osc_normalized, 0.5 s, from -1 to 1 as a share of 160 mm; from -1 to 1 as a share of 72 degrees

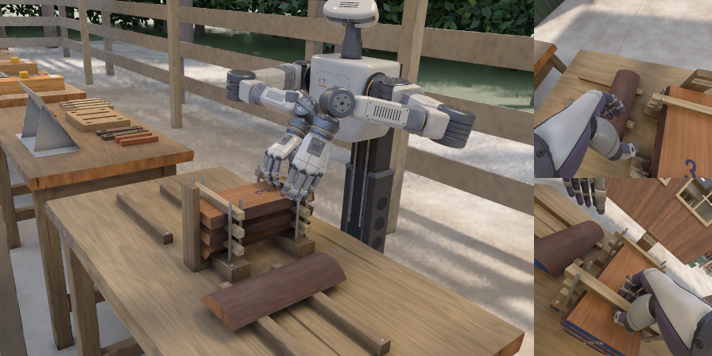R 491 196 182, 5 5 -100, 100 7 6, 24, tips 15 28 124, 21 67 125, 4 66 125, -13 65 122, -27 64 109. L 602 359 258, 2 -50 -86, -74 -59 33, 60, tips 15 -9 124, 21 -84 126, 4 -84 125, -13 -85 122, -28 -87 109. Base. Camera 1320 1205 688, -57 -74 -35, -80 60 3

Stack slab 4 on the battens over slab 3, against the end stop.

[0.000, 0.000, 0.119, 0.000, 0.000, 0.000, 0.33, -0.001, -0.038, -0.001, 0.002, 0.030, 0.000, 0.000, 0.036, 0.001, 0.000, 0.050, 0.000, 0.000, 0.068, 0.000, 0.046, -0.082, 0.003, -0.040, 0.028, 0.070, -0.24, 0.000, 0.000, 0.000, 0.000, 0.000, 0.000, 0.000, 0.000, 0.000, 0.000, 0.000, 0.000, 0.000, 0.000, 0.000, 0.000, 0.000, 0.000]
